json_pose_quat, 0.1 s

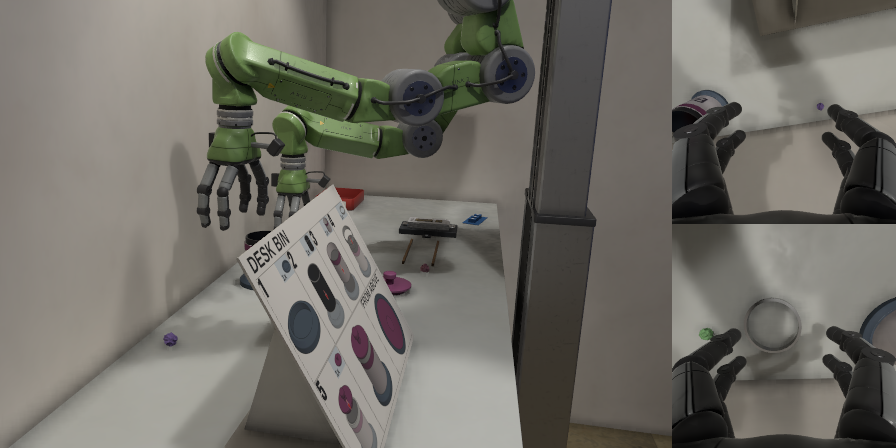R 478 -31 72, 0 1 -100, 0 100 1, 95, tips 19 -55 147, 18 56 147, -18 56 147, -18 -56 147. L 457 388 211, 4 -1 -100, 20 98 0, 96, tips 19 56 147, 18 -56 147, -18 -55 147, -18 56 147. Base. Camera 61 1347 465, 21 -94 -26, -97 -22 2
{"right": {"position": [0.478, -0.031, 0.072], "rotation": [0.001, 0.000, -1.000, -0.003], "gripper": 0.095, "thumb": [0.019, -0.055, 0.147], "index": [0.018, 0.056, 0.147], "middle": [-0.018, 0.056, 0.147], "ring": [-0.018, -0.056, 0.147]}, "left": {"position": [0.457, 0.388, 0.211], "rotation": [0.018, 0.103, 0.995, -0.001], "gripper": 0.096, "thumb": [0.019, 0.056, 0.147], "index": [0.018, -0.056, 0.147], "middle": [-0.018, -0.055, 0.147], "ring": [-0.018, 0.056, 0.147]}, "base": [0.000, 0.000, 0.000]}

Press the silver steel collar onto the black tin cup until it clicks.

{"right": {"position": [0.473, -0.047, 0.053], "rotation": [0.000, 0.000, -1.000, -0.001], "thumb": [0.019, -0.056, 0.147]}, "left": {"position": [0.456, 0.388, 0.211], "thumb": [0.019, 0.056, 0.146], "middle": [-0.018, -0.056, 0.147]}}
